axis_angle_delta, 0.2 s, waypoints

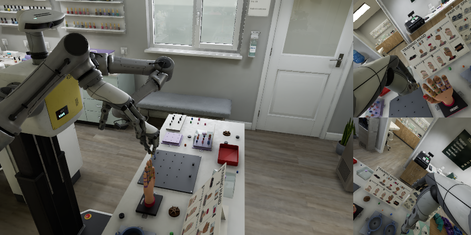R 515 -260 572, 0 0 -100, 100 0 0, 104, tips 9 -10 133, 25 112 135, 7 113 135, -11 113 131. L 496 21 275, 10 -3 -99, -100 0 -10, 0, tips 17 -43 134, 18 -57 135, 7 -49 68, -12 -47 60. Base. Camera 811 -812 951, -20 85 -49, 97 24 1

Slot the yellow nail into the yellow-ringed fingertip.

right position: 0.0 0.0 0.0; rotation: 0.20 -0.92 0.33 0.1
left position: -0.6 -1.8 0.8; rotation: 0.13 -0.64 -0.75 0.3; gripper: 0.0; thumb: 0.0 -1.0 -0.3; index: 0.2 1.1 -0.4; middle: 0.0 0.1 0.0; ring: 0.0 0.1 0.0
base: 0.0 0.0 0.0
